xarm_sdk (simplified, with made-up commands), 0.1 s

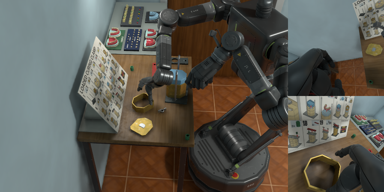R 538 -101 61, 13 -1 -99, 13 -99 2, 96, tips 15 -12 123, 23 102 126, 6 106 125, -10 40 66, -21 39 60. L 431 216 354, 1 0 -100, -100 0 -1, 19, tips 17 -23 107, 17 -71 108, 6 -43 74, -10 -40 66, -22 -39 59. Base. Camera 947 1007 1219, -24 -67 -70, -93 37 -3
right.set_servo_cartesian([538.0, -101.3, 61.5, 178.6, -7.5, 7.4])
right.set_gripper_position(850)
right.move_thumb(14.9, -12.2, 122.9)
right.move_index(23.2, 101.9, 125.5)
right.move_middle(6.3, 106.2, 125.3)
right.move_ring(-9.7, 40.0, 66.4)
right.move_little(-21.0, 38.8, 60.1)
left.set_servo_cartesian([431.3, 215.6, 353.8, -179.7, 0.1, -90.2])
left.set_gripper_position(165)
left.move_thumb(16.8, -23.4, 106.8)
left.move_index(16.8, -70.6, 107.8)
left.move_middle(6.2, -43.4, 74.0)
left.move_ring(-9.9, -40.1, 65.8)
left.move_little(-21.6, -38.7, 59.5)
base.move(0.0, 0.0, 0.0)

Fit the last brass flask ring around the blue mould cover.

right.set_servo_cartesian([538.3, -100.6, 49.5, 178.6, -7.5, 7.4])
right.move_thumb(14.9, -11.9, 122.4)
right.move_index(23.5, 105.9, 124.0)
right.move_middle(6.3, 105.9, 125.2)
right.move_ring(-9.8, 40.0, 66.3)
right.move_little(-20.7, 38.7, 60.1)
left.set_servo_cartesian([431.2, 215.7, 353.9, -179.6, 0.2, -90.2])
left.set_gripper_position(164)
left.move_thumb(16.8, -22.7, 107.6)
left.move_index(16.7, -70.2, 107.9)
left.move_middle(6.2, -43.5, 74.1)
left.move_ring(-9.9, -40.1, 65.7)
left.move_little(-21.4, -38.7, 59.5)
